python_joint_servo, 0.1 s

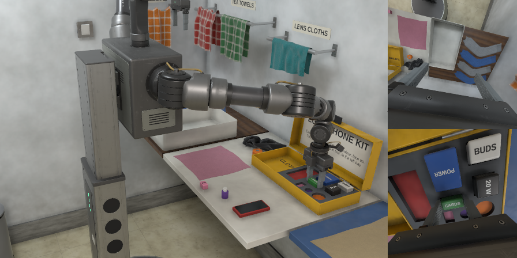R joints 86 29 -113 66 -65 7 -53, 609 -328 841, 0 1 -100, 2 -100 -1, 49. L joints -7 147 17 100 -79 55 118, 398 455 1318, 0 0 -100, 0 100 0, 110. Torso joints 770. Base. Camera -403 -1389 1648, 39 83 -39, 90 -43 1
right.servo_j([1.502, 0.512, -1.980, 1.147, -1.136, 0.127, -0.917])
right.gripper.move(0.049)
left.servo_j([-0.131, 2.560, 0.296, 1.739, -1.385, 0.966, 2.066])
left.gripper.move(0.110)
torso.move(0.770)
base.move(0.000, 0.000, 0.000)

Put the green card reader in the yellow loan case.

right.servo_j([1.501, 0.512, -1.979, 1.145, -1.137, 0.126, -0.909])
right.gripper.move(0.060)
